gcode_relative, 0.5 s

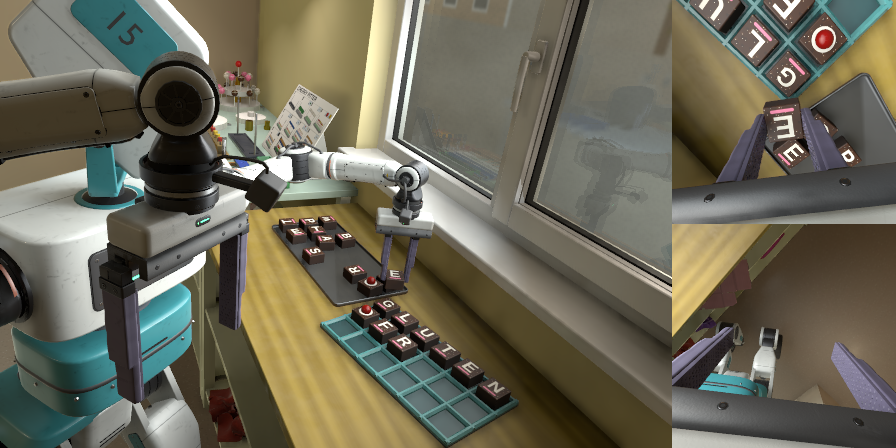R 401 -183 369, 0 0 -100, 0 -100 0, 128. L 354 569 89, 0 0 -100, -88 -47 0, 45. Base. Camera 717 -503 726, -41 81 -42, 87 49 10

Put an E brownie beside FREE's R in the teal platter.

T2 G91 G1 X66.9 Y-81.4 Z-0.3 A0.4 B0.3 C-20.0 S44.5
